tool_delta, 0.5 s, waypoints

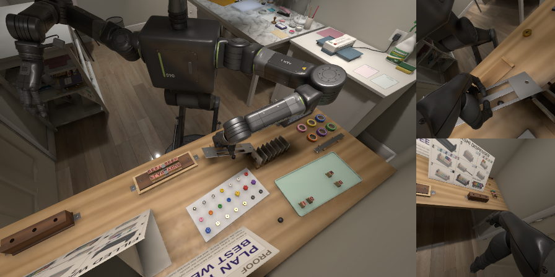R -547 453 494, 0 100 0, -15 0 -99, 96, tips 15 -12 123, 21 106 124, 4 106 125, -13 107 122, -28 104 102. L 84 658 419, 10 98 -20, 37 -22 -90, 2, tips 18 -34 106, 20 -57 107, 6 -45 63, -10 -42 56, -22 -42 51. Base. Camera 694, 0 81 59, 100 0 0

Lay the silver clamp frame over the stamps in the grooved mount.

R500500500t500500500i500500500r500500500 L502498492506507495498t501491496i500509495m500501500r499499499l501501500 B500500500
